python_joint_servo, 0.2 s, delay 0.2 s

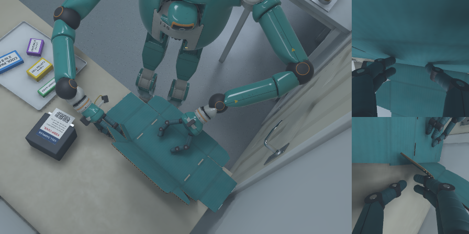R joints 54 40 -33 72 98 -57 -60, 603 -90 884, 26 79 -56, 13 54 83, 13, tips 0 -16 146, 12 14 147, -12 14 146. L joints 71 62 -82 107 23 -22 -21, 559 99 871, 61 -56 -56, 60 79 -12, 57, tips 0 37 145, 12 -36 146, -12 -36 146. Torso joints 473. Base. Camera 1000 54 1963, -45 4 -89, -25 95 17
right.servo_j([0.950, 0.691, -0.577, 1.255, 1.714, -0.997, -1.043])
right.gripper.move(0.013)
right.move_thumb(0.000, -0.016, 0.146)
right.move_index(0.012, 0.014, 0.147)
right.move_middle(-0.012, 0.014, 0.146)
left.servo_j([1.233, 1.083, -1.427, 1.861, 0.402, -0.386, -0.364])
left.gripper.move(0.057)
left.move_thumb(0.000, 0.037, 0.145)
left.move_index(0.012, -0.036, 0.146)
left.move_middle(-0.012, -0.036, 0.146)
torso.move(0.473)
base.move(0.000, 0.000, 0.000)

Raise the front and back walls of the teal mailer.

right.servo_j([0.819, 0.753, -0.598, 1.578, 1.524, -0.790, -0.728])
right.move_index(0.012, 0.015, 0.147)
left.servo_j([1.235, 1.075, -1.441, 1.845, 0.418, -0.372, -0.365])
left.gripper.move(0.058)
left.move_thumb(0.000, 0.038, 0.145)
left.move_index(0.012, -0.037, 0.146)
